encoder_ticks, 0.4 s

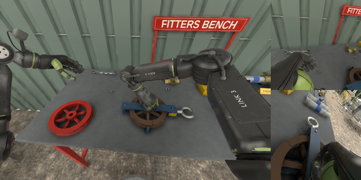R joints 104 12 -116 83 -68 107 6, 442 -120 54, -1 0 -100, -53 -85 0, 5, tips 18 32 106, 18 61 108, 7 45 63, -10 42 57, -22 41 51. L joints 58 39 -13 92 81 -91 34, 535 212 242, -13 -66 -74, -98 19 0, 58, tips 15 -10 124, 21 -83 125, 4 -83 125, -12 -84 122, -27 -86 109. Torso joints 380. Base. Head -7 42. Camera 106 -8 496, 74 -9 -67, -12 -99 0
3231,2185,730,2987,1274,3262,2111,5,18,32,106,18,61,108,7,45,63,-10,42,57,-22,41,51,2707,2491,1899,3091,2968,1013,2439,58,15,-10,124,21,-83,125,4,-83,125,-12,-84,122,-27,-86,109,380,0,0,2048,1968,2524

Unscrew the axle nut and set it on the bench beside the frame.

3298,2227,700,3239,1011,3159,1772,0,19,42,102,20,51,102,7,44,64,-11,43,56,-22,42,50,2708,2490,1899,3090,2968,1013,2438,58,15,-10,124,21,-83,126,4,-83,125,-12,-84,122,-27,-86,109,380,0,0,2048,1969,2524
